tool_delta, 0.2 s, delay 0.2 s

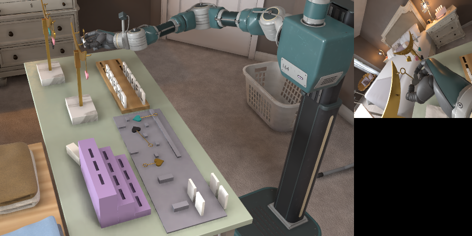R -335 750 1506, -89 21 -41, -40 7 91, 18, tips 17 24 106, 17 70 107, 7 45 63, -10 43 56, -22 42 51. Base. Camera 1786, 3 59 81, 100 -5 0

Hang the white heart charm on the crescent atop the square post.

R501499500499500500485t501507498i501493498m500500500r500499500l500500500 B500500500
